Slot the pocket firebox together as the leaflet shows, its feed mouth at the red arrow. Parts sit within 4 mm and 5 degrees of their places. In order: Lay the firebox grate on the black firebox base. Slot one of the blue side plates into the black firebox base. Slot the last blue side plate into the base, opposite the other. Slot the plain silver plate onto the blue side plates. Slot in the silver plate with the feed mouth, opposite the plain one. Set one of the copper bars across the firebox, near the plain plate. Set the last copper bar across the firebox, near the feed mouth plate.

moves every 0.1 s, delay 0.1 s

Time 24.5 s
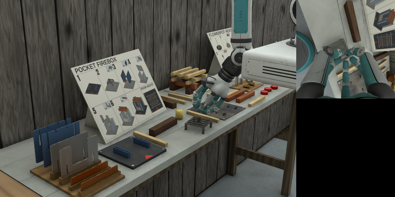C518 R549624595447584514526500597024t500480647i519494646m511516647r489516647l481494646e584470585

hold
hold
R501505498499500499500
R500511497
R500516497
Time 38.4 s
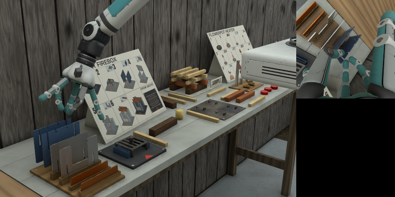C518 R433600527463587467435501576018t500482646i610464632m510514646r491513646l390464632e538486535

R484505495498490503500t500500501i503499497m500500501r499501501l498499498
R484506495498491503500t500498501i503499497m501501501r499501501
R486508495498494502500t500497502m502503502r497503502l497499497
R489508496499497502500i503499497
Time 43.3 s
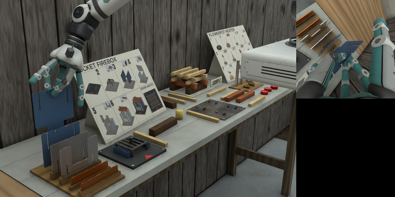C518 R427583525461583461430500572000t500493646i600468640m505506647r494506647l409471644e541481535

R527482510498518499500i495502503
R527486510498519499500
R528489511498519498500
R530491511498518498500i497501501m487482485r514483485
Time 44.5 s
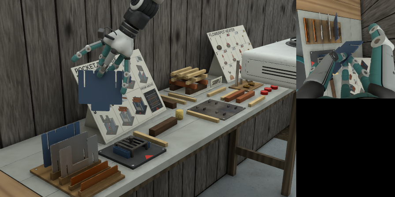C518 R464575540444583498510510599000t500493646i589471645m505506647r494506647l411471645e570449531

R521507507500512499500
R518506506500510500500
R514505505500507500500
R512504504500506500500
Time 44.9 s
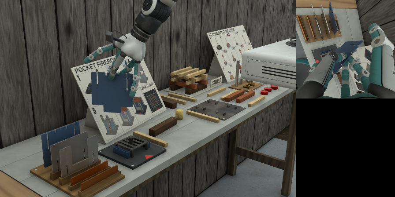C518 R470577543445583506525510596000t500493646i589471645m506506647r494506646l411471645e571448530

R512504504501506500500
R512504504501506499500
R512503504501506499500
R516506506501509499500
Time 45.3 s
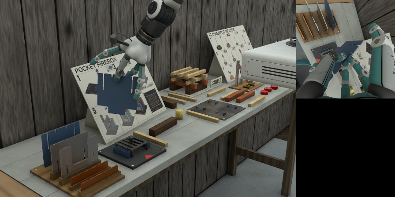C518 R475580545446583512535509593000t500493646i589471645m506506647r494506646l411471645e572447529

R524513508502514499500
R529520510503518500500
R530524510503519500500
R527528510503516498500
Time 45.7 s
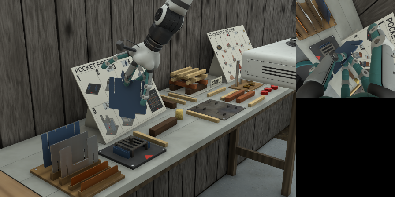C518 R483585549450583524552506585000t500493646i589471645m506506647r494506646l411471645e571448528

R522531508503511496500
R516528506502506497500t500520486m487483486r516483483
R508520503
R504512500500501499500
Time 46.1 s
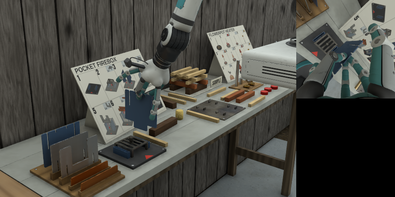C518 R493600553459584536566501575000t500493646i589471645m506506647r494506646l411471645e561455527

R502507500
R501504500
R502503500
R502501500
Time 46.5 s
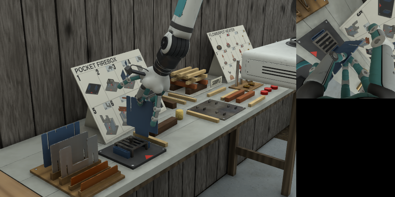C518 R493604553460584536567500574000t500493646i589471645m506506647r495506646l411471645e559457527

hold
hold
R502499499500500501500
R501501499
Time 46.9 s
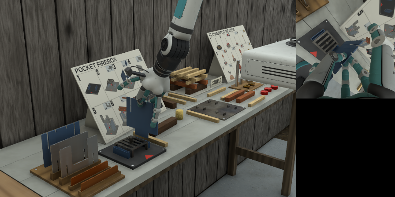C518 R493604553459584536567500574000t500493646i589471645m506506647r495506646l411471645e558458527

R501502500500501501500
R501502500
R502502499501501500500
R502501499501501500500
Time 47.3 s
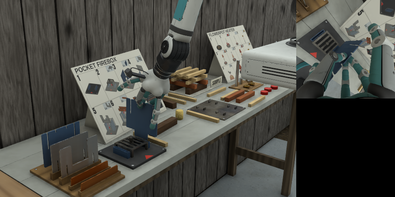C518 R493606553459584537568501574000t500493646i589471645m506506647r495506646l411471645e557459527

R501502500
R501503500
R501506500
R501508499
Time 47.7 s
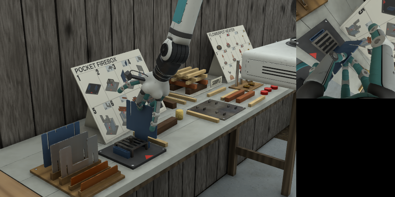C518 R493608552459583538568500573000t500493646i589471645m506506647r495506646l411471645e555460527

R501508499
R501507499500500501500m488483486r516482482
R502506499
R502503500
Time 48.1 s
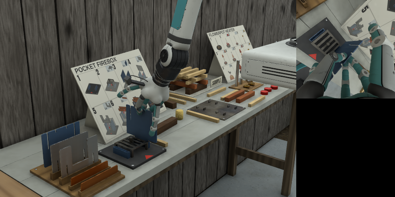C518 R492612552459583538568500573000t500493646i589471645m506506647r495506646l411471645e552463527

R502500500
hold
hold
Rt501515490m490487491r513486488
R501498500t500505497m497496497r505495496
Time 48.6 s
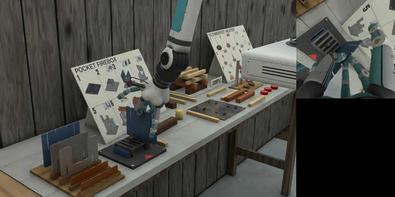C518 R493613552459583538568501573001t500492646i589471645m506506648r495507646l411471645e552464527

Rt500499500m500501500r500501500
R501497500
R502491500t500500499m500500499r500500499
R501484500t500500499m500500499r500500499
R497474498500496501500t500497499i502499499m501502499r499502499l498500499
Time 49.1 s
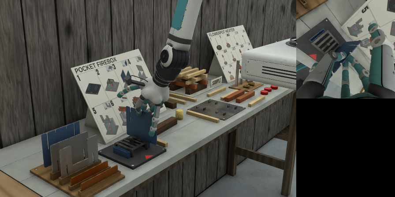C518 R492611552459583538568501573004t500491646i589471645m507508648r493508647l411471645e553463527

R492467494500491501500t500493500i509497495m504506500r497505500l491497495
R486471491500486500500t500493501i513496492m503506500l487496492
R482480489500483498500i513496492l485495490
R478487488500482497500i514495490m500502500l487496491
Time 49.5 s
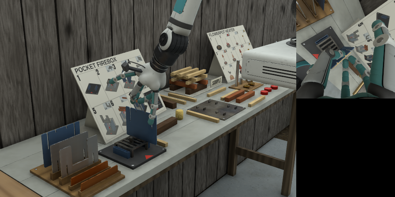C518 R487599549453583531556501583015t500484646i598468640m510512647r491512646l402468640e561455527

R477491487500482498500i511496492l491497493
R478494487500482498500i508497494r500501500l493498495
R478496488500482498500l495498496
R478497488500482498500i502499498
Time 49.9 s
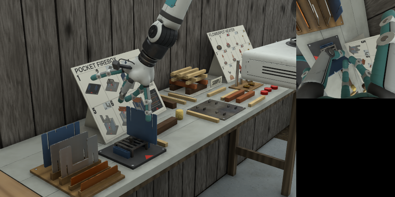C518 R477596543450585518531498595017t500483646i611464630m510514647r490513647l390464631e561455527

R479497488500482498500i501500499l499500499
R483498489500485498500
R487499492500489499500l499500499
R489499493500490499500
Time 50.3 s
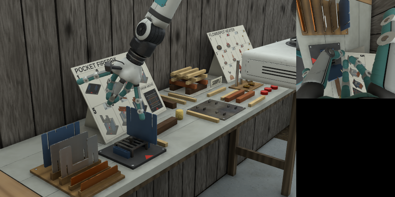C518 R468596538450587506507497600018t500483646i613463629m510514647r490514647l389464631e558457529

R488499492499489500500l497499497
R484499491499486500500
R480500489499483500500
R479502488498482500500
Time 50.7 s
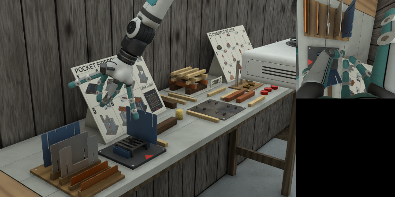C518 R460596533452587494484498599018t500483646i613464629m510514647r490514647l389464631e554462530

R478502488498482500500
R479502488499481500500
R479503488499481501500
R479504488498482501500
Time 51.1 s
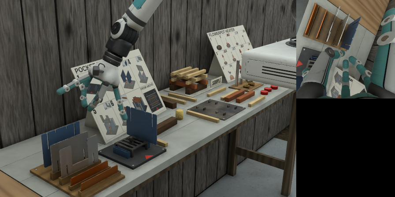C518 R450598527456587479457500590018t500483646i613464629m510514647r490514647l389464631e548469532

R479504488498482502500
R479504488498482502500
R479506488498482502500
R476509486498483503500
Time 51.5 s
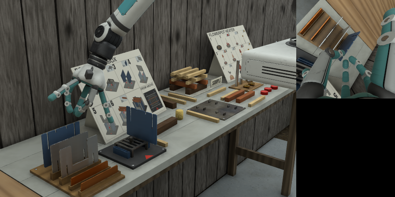C518 R441600522461586467437501578018t500483646i613464629m510514647r490514647l389464631e543477533

R476511486498487503500
R483511490498492502500
R491508494
R498503497
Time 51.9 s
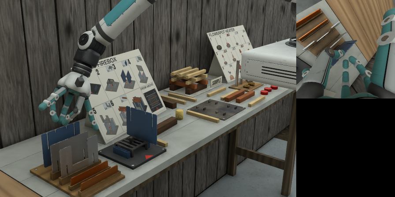C518 R432605517465584458425501566018t500483646i613464629m510514647r490514647l389464631e536490533

R501500499500500501500
hold
hold
hold
R502502500
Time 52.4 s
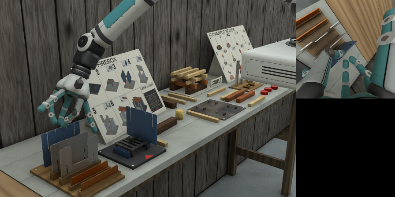C518 R431606517464584458424500566018t500483646i613464629m510514647r490514647l389464631e536492533

R502506500t500501500m498498499r501498500l499499498
R502510500501501500500t500505500m496495499r503496500
R502511500r503496500
R502509500t500505500m497496500r503495500
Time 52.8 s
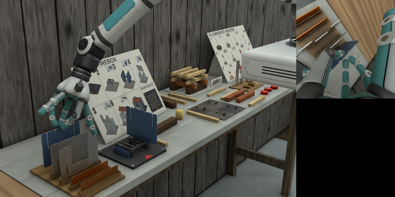C518 R431609517464584459425500566014t500485647i613464629m509512647r491512647l390464632e535494533

R502506500t500505500m497496500r503495500
R502503500t500505500m497496500r504495499l496499496
Rt500505500m496495502r505494502
Rt500501499m496496501r505495501
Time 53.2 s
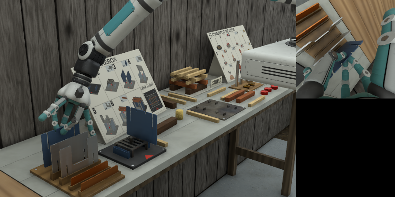C518 R432613517464584459425500566003t500491647i613464629m507508648r493508648l391464633e534496533

Rt500504496i498501502m496496495r505495494l497499497
R501499500t500508494i494502505m494493491r507492490l500501500
Rt500510494m493493492r507493490l504502503
Rt500510495i494502505r507492492l505502504
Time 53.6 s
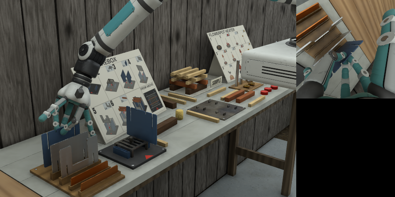C518 R432613517464584459425500566001t500492646i609465632m506506647r494506648l393465635e534496533

Ri494502505l504501503
Ri494502505m493492494l501500501
R502497501i494502504
Ri494502504l500500499
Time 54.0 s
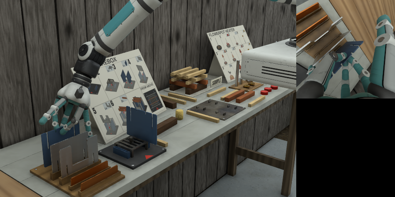C518 R432613517464584459425500566001t500492646i603467638m506507647r494507648l400468640e534496533

Ri493502504m493491494
R501497500i493502504l501500500
Ri493502504l506502503
R502496500i494502503
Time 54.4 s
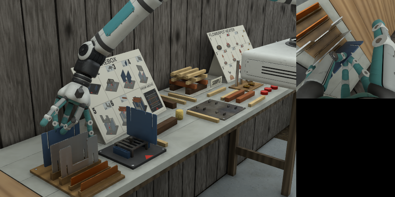C518 R431613517464584459425500566001t500492646i595469642m506507647r494507648l401468640e534496533

R502495500i495501502l507502504
R502492500l506502503
R502489500
R502482500
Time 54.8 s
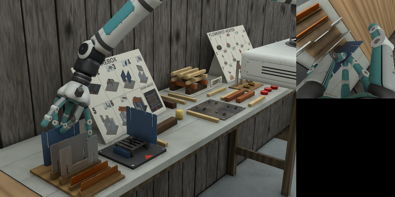C518 R432611517464584459425500566001t500492646i589471645m506507647r494507648l409470644e535494533

R502473500
R502467500
R502466500
R502469500
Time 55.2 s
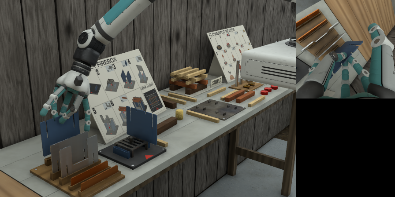C518 R432602517464584460425500566001t500492646i589471645m506507647r494507648l411471645e537489533

R502475501
R502483500
R501491500
hold
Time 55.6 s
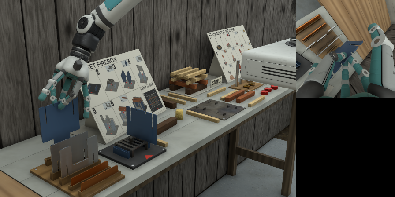C518 R432591517464584459425500566001t500492646i589471645m506507647r494507648l411471645e540482532

hold
hold
hold
hold
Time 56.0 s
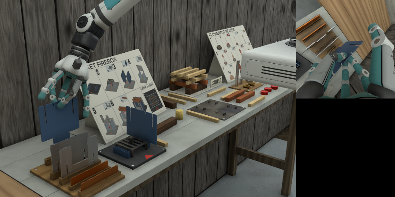C518 R431591517464584459425500566001t500492646i589471645m506507647r494507648l411471645e540483532

R502498500
R502499500
Rt500508496m493491493
hold
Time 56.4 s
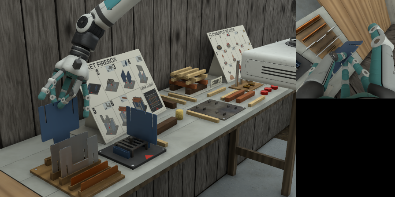C518 R432592517464584459425500566001t500492646i589471645m506507647r494507648l411471645e540483532

R502497500
R502496500t500511493i502500500m492489492r509490492l499500500
R503492500t500518488i503499499m489484487r513485488l497499499
R505487501499502501500t500522484i501500499m487481484r515482484l499500499
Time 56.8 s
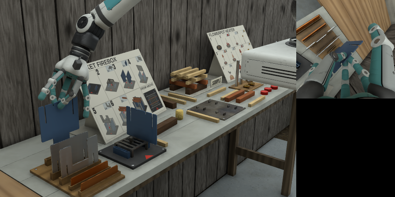C518 R432591517464584459425500566001t500492647i590471645m506506647r494506647l410471645e540482532

R510483503499507502500i499500500m486481484
R516480505499512502500l501500500
R519482506499515501500t500521485l501500501
R520487506499517501500i499501501
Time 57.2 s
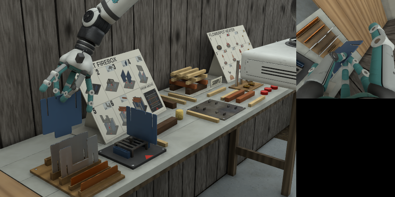C518 R435586518458583462432499573000t500493646i590470644m506506647r494506647l410471644e544474532

R520491506499518501500
R521493506499518501500
R521494507499518501500
R522495507500518500500
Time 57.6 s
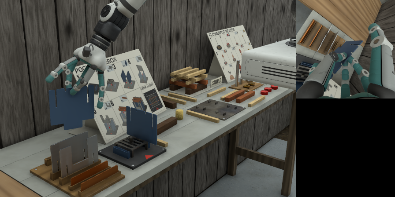C518 R443582521448581473454500589000t500493646i589471645m506506647r494506647l410471645e552464530

R522497506500517500500
R521499506500517500500
R521500507500518500500
R522501506500518500500
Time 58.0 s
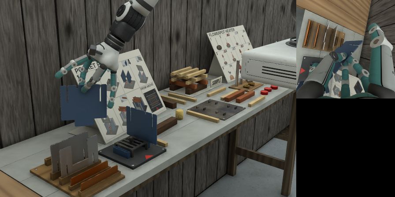C518 R452581525443581490483500598000t500493646i589471645m506506647r494506647l411471645e560456526

R522503506500518500500
R522504506500518500500
R522506506500518499500
R521507506500517499500
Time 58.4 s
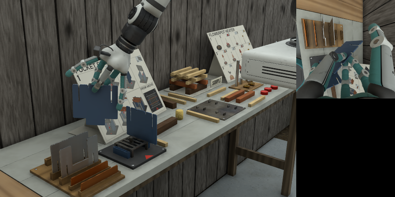C518 R459582527442582504507500600000t500493646i589471645m506506647r494506647l411471645e562454524

R520507506500517499500
R519508506500518499500
R519510505500518500500
R518511504500518500500
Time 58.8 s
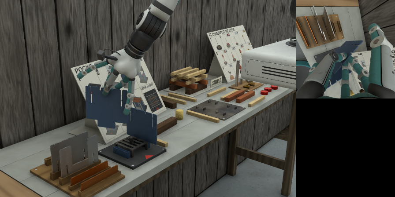C518 R467586530447582518533500594000t500493646i589471645m506506647r494506647l411471645e563453521

R516512505500518499500
R515514505500518499500
R513519503500515499500
R511522503500511498500
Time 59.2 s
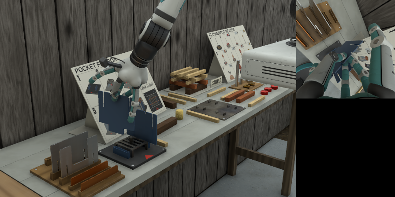C518 R475594533455583533560500580000t500493646i589471645m506506647r494506647l411471645e559457517

R507519502500507498500
R503513500
R502508499
R502505500
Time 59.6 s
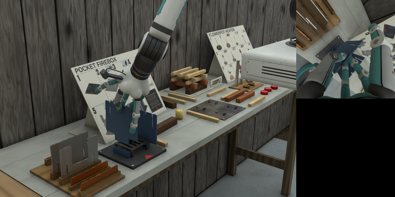C518 R477602534460584537567499575000t500493646i589471645m506506647r494506647l411471645e554462516

R502503500
R501502500
R501500500
hold
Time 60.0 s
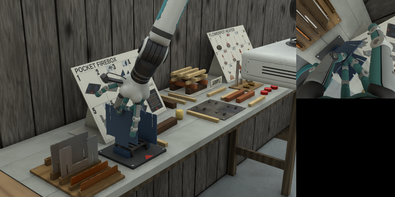C518 R477604534460584537567499575000t500493646i589471645m506506647r494506647l411471645e553463516

hold
R502499500
R502500499
R501501499
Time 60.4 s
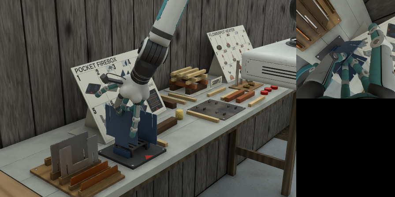C518 R477604534460584537567499575000t500493646i589471645m506506647r494506647l411471645e553463516

R501501499500501501500
R502501499
R502501499
R502502499
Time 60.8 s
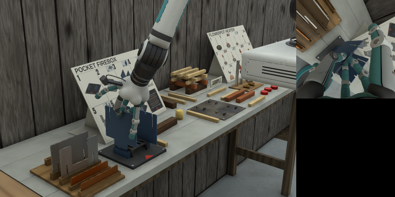C518 R476606533460584537567499574000t500493646i589471645m506506647r494506647l411471645e552464516

R502504500
R501506500
R501507500
R502508500
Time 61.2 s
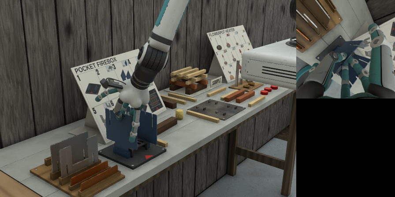C518 R476609533460584537567499574000t500493646i589471645m506506647r494506647l411471645e550467515

R502507500
R502505500
R502503500
hold
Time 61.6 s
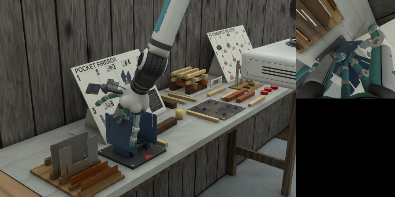C518 R476612533460584537567499574000t500493646i589471645m506506647r494506647l411471645e548469515

hold
Rt500516490m490485489r511486489
R501497500t500506497m497495497r504495497
Rt500499500m500501500r500501500
R502496500
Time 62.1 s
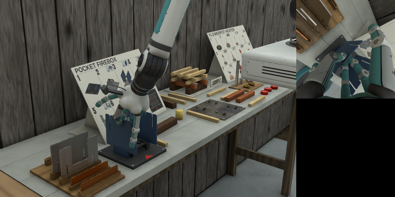C518 R476612533460584537567499574001t500492647i589471645m506506647r494506648l411471645e548469515

R502490500t500500499m500500499r500500499
R501484500500499500500t500500499m500500499r500500499
R498477498500494500500t500498499m501502499r499502499
R494473495500488500500t500493499i508497496m503505499r497505499l492498496
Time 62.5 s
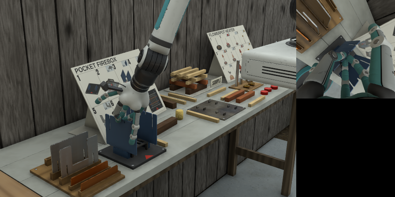C518 R476609533460584537567499574004t500490647i589471645m507507647r492508648l411471645e550466515

R491477493500484500500t500493500i513496492m503506500r497506499l487496492
R489485492500482500500i513496492r498505500l483494489
R487490492499481499500t500498501i513496491l485495489
R486492492499481499500i511496492l489496491
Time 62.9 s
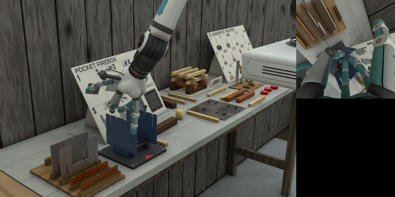C518 R472600530453584527549499587016t500484646i600468639m510512646r490513646l399467639e555460518

R486494492500481499500i509497493m500501500
R486496491500481499500i505498495l496499497
R486497491499481499500
R486499491499481500500i502499498
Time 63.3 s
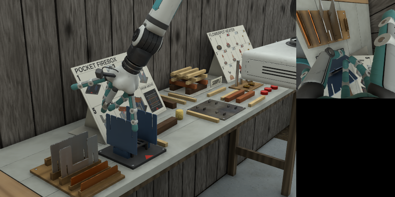C518 R464597525448585511518499598018t500483647i611464631m510514647r490514647l388463630e555461521

R488499492500485500500i502499498
R492499495500488500500
R494499495499490500500i502499498
R493501495499489500500
